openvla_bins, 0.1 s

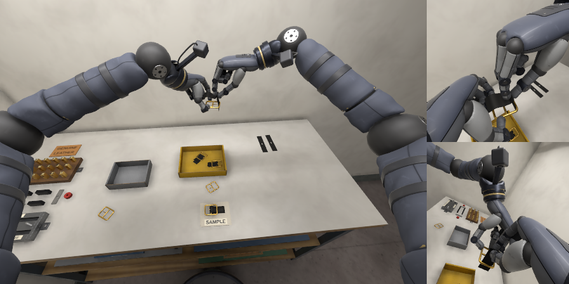R 15 -148 501, -43 68 59, -90 -40 -19, 0, tips 16 40 123, 16 54 124, 7 45 63, -10 43 56, -22 42 51. L -11 -119 538, 46 68 58, -14 70 -70, 21, tips 17 -21 107, 17 -70 108, 6 -44 66, -10 -42 59, -21 -41 53. Base. Head 0 46. Camera 622, 0 -69 -72

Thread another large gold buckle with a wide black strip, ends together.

129 128 128 128 128 128 0 128 128 128 128 128 128 128 128 128 128 128 128 128 128 128 128 128 128 128 128 128 44 128 128 128 128 128 128 128 128 128 128 128 128 128 128 128 128 128 128 128 128
